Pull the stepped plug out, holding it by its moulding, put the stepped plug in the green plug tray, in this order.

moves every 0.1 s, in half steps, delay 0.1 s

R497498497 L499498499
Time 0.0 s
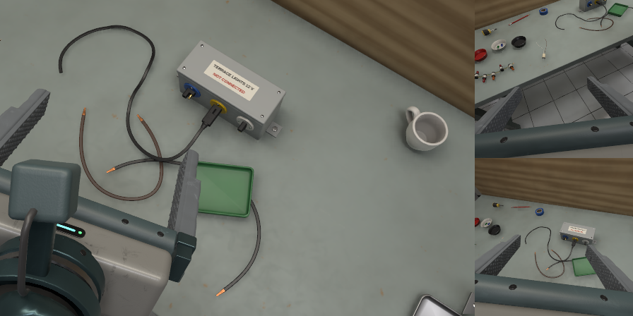C571 R480597289505564577592528472128e528577173 L327634295559565547562501421128e236649229

R503508503
R510526513499500496489
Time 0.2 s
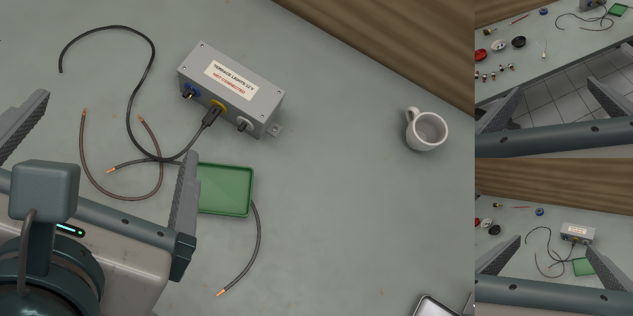C571 R480597289505564577592528472128e528577173 L327634295559565547562501421128e236649229

R522554526497502494500
R531580542496504490482
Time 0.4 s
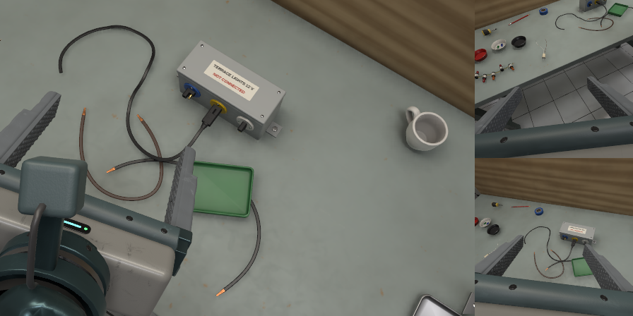C571 R481598290505564577592527471117e528577173 L327634295559565547562501421128e236649229

R538604552495506489500
R541618558496508487479e510520554
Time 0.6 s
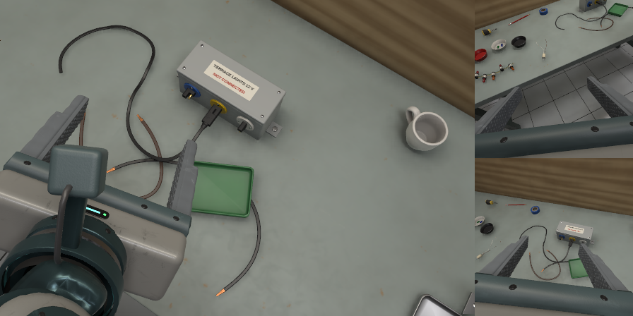C571 R484606294507565576592524470099e528578175 L327634295559565547562501421128e236649229

R541626561495510486500e512524565
R539628559496512484481e511532578
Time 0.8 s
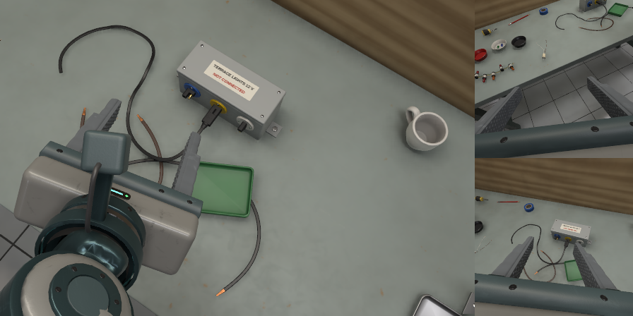C571 R487615299511566574592521468078e529578179 L327634295559565547562501421128e236649229

R537630559496512484500e507540589 L499498496
R532632558496514484488
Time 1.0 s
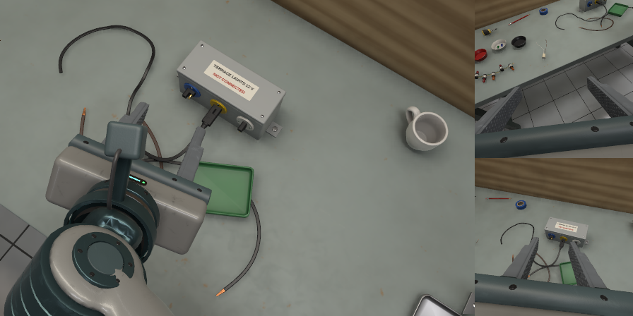C571 R490625304516566573592517465059e530580184 L327634295559565547562501421128e236649229

R528634556496518484500
R525636556496520484497
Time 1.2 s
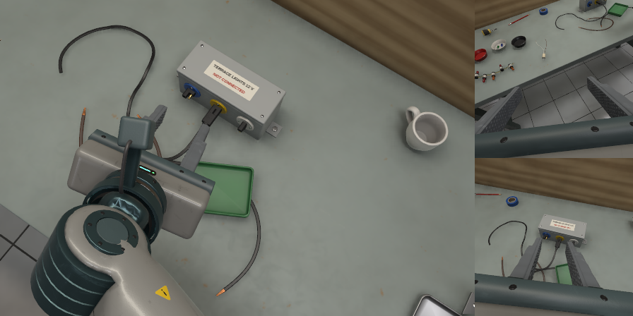C571 R492633307520567572592513463047e530584191 L327634295559565547562501421128e236649229

R520634553496522484500
R517632550496522484500
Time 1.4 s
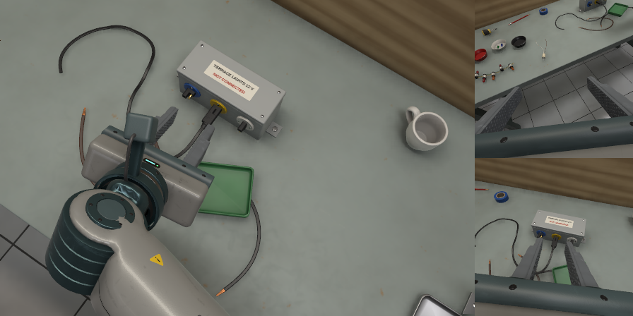C571 R495647313528567569590508457044e530588199 L327634295559565547562501421128e236649229

R512616541498522486500
R506592533497518489500
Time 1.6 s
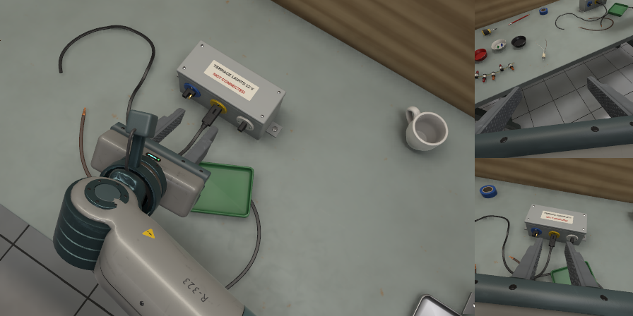C571 R497657317534566567587504451044e530594208 L327634295559565547562501421128e236649229

R504562521499514493500
R501532510
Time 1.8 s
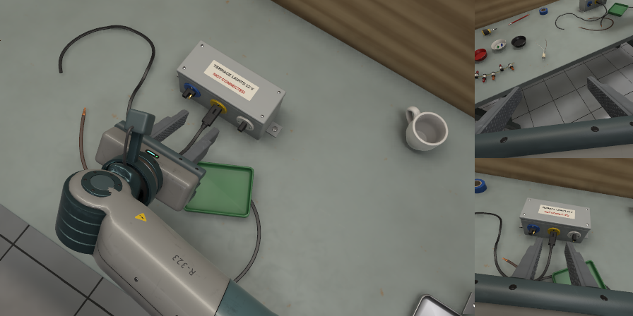C571 R497665320539566564585501447044e528601215 L327634295559565547562501421128e236649229

hold
hold
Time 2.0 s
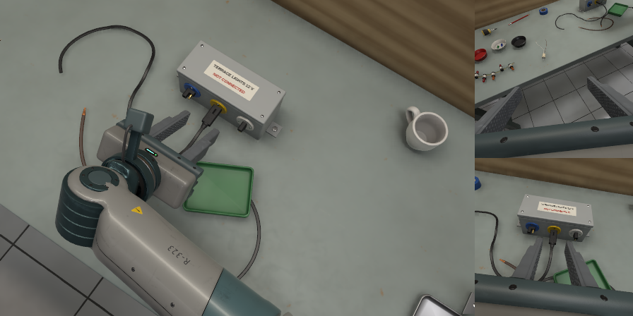C571 R497667321541565563584500445044e527604218 L327634295559565547562501421128e236649229

hold
hold
hold
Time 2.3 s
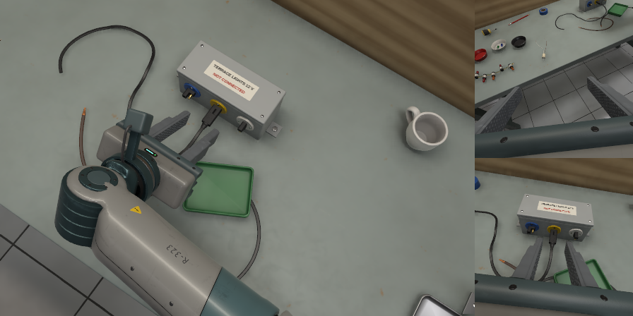C571 R497668321542565563583500445044e527604219 L327634295559565547562501421128e236649229

hold
R497496497
R497494497
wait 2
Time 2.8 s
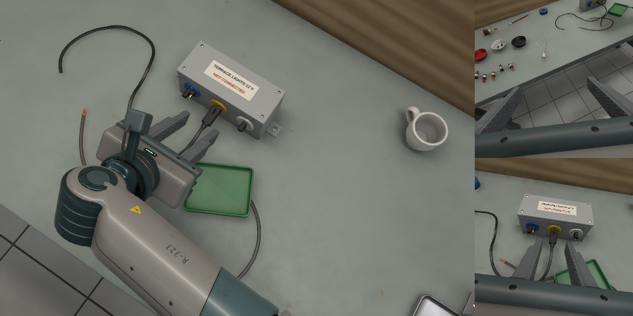C571 R497668321542565563583500445044e527604219 L327634295559565547562501421128e236649229

hold
R505506509501500499495
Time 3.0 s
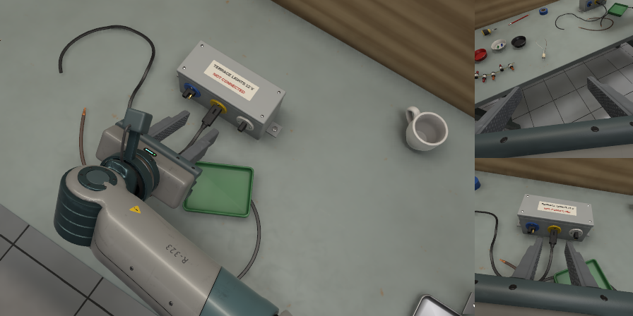C571 R497667321542565563583500445044e527604219 L327634295559565547562501421128e236649229

R514516520501500499490
R518526530
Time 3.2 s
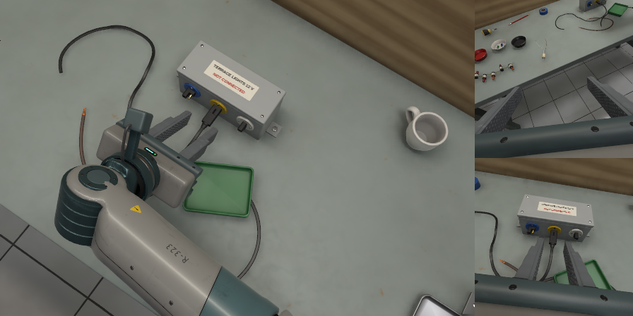C571 R497667321542565563583500445039e527604219 L327634295559565547562501421128e236649229

R520530533
R518528530
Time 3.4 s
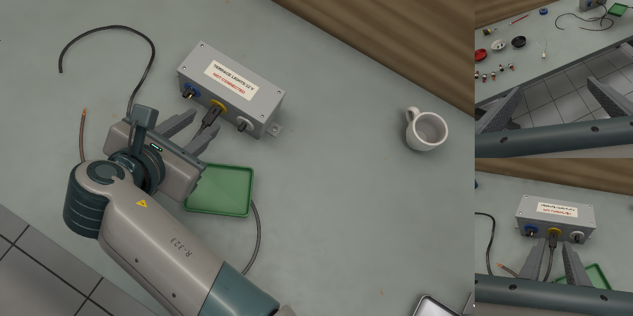C571 R499670324542565563583500445034e527606220 L327634295559565547562501421128e236649229

R515522524
R509514516500500500500
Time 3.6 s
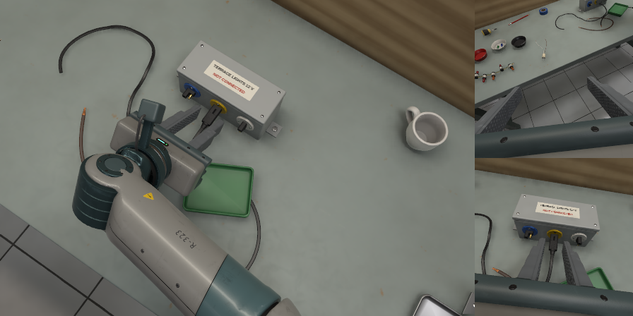C571 R501672326542565563583500445034e526607221 L327634295559565547562501421128e236649229

R504506507500500500497
R501500501500500500497
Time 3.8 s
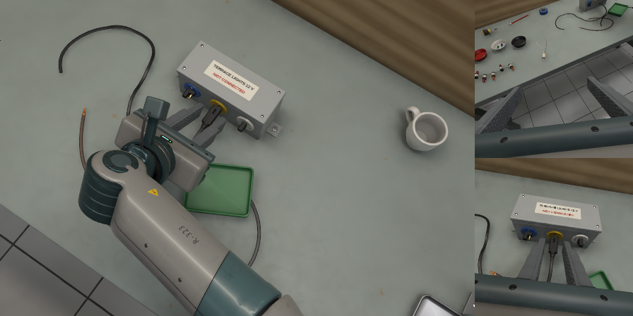C571 R502674328542565563583500445033e526608222 L327634295559565547562501421128e236649229

R500498500500500500469
hold
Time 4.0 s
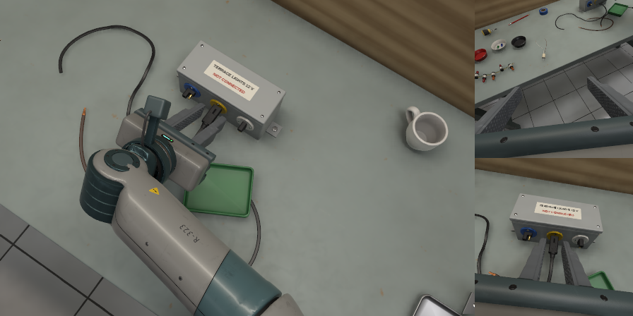C571 R502674328542565563583500445018e526608222 L327634295559565547562501421128e236649229

R500496497
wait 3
R492496486
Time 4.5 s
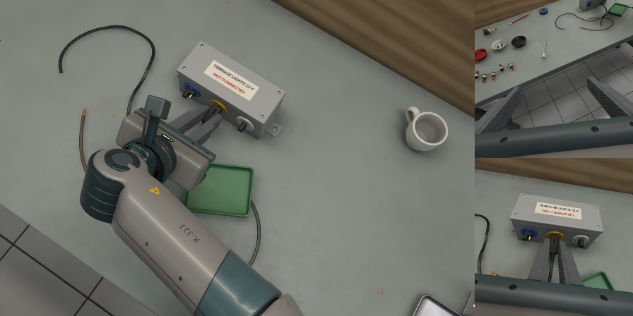C571 R502674328542565563583500445016e526608222 L327634295559565547562501421128e236649229

R484496474
R476496463
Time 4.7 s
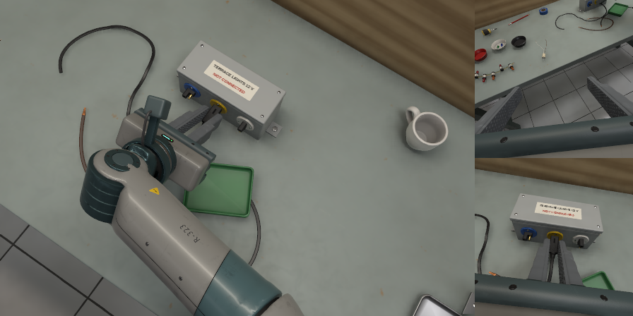C571 R502674328542565564583500445016e526608222 L327634295559565547562501421128e236649229

R468496448
R461496438
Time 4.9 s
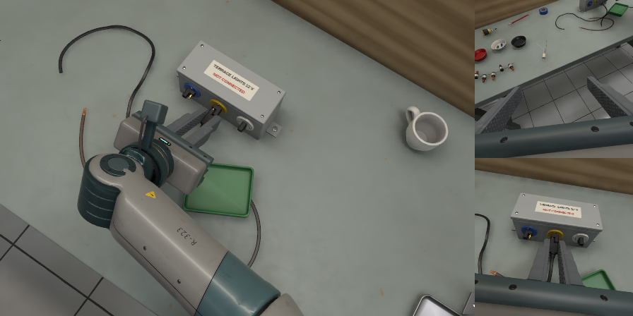C571 R501674328542564564583500445016e526608222 L327634296559565547562501421128e236649229

R465496445
R477500464
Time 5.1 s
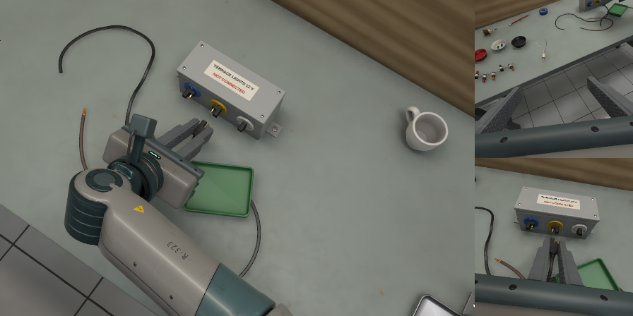C571 R497674321542565564583500445016e527607220 L326634295559565547562501421128e236649229

R485502481
hold
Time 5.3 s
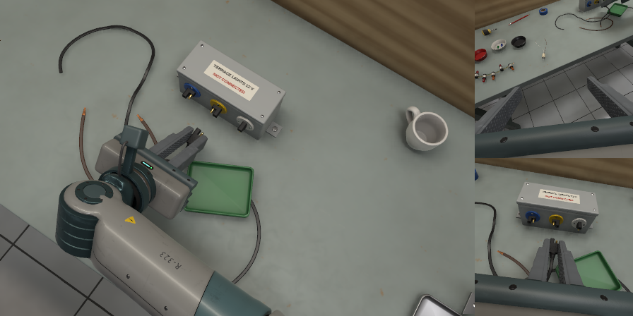C571 R496674318542565563583500445016e527607220 L327634295559565547562501421128e236649229

hold
hold
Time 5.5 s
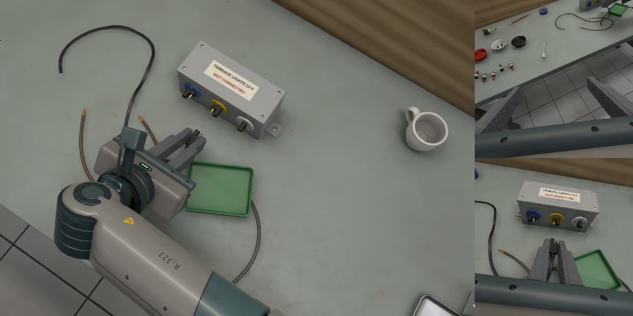C571 R495674318542565563583500445016e527607220 L327634295559565547562501421128e236649229

hold
R505492490499510501500
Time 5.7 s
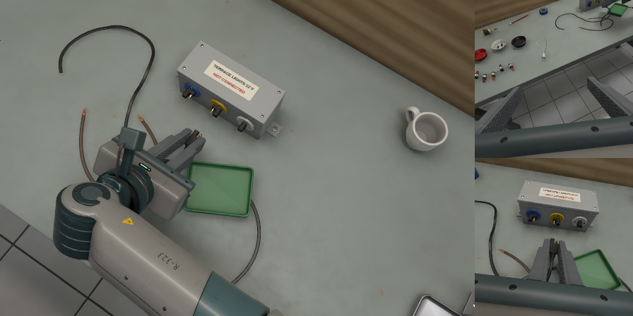C571 R495674318542565563583500445016e527607220 L327634295559565547562501421128e236649229

R510490482497522503500
R519484471497538506500
